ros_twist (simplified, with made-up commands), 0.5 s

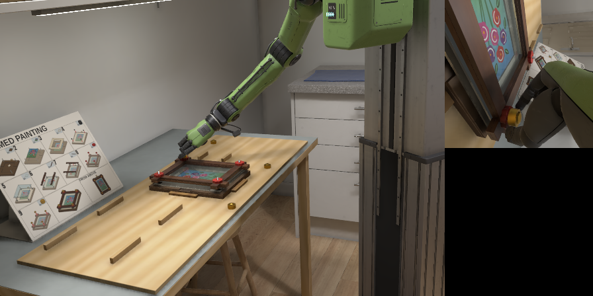R 337 -585 77, 44 -61 -66, 81 59 0, 15, tips 15 26 124, 15 68 125, 6 43 73, -10 40 66. Base. Camera 997 1064 648, -42 -86 -30, -88 46 -7

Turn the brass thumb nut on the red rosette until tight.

twist: {linear: {x: -0.002, y: 0.000, z: 0.000}, angular: {x: -0.04, y: -0.03, z: 0.07}}
gripper: {position: 0.012}
thumb: {thumb_x: 0.000, thumb_y: 0.005, thumb_z: 0.000}
index: {index_x: 0.000, index_y: -0.007, index_z: 0.000}
middle: {middle_x: 0.000, middle_y: 0.000, middle_z: 0.000}
ring: {ring_x: 0.000, ring_y: 0.000, ring_z: 0.000}
cmd_vel: {linear: {x: 0.000, y: 0.000}, angular: {z: 0.000}}
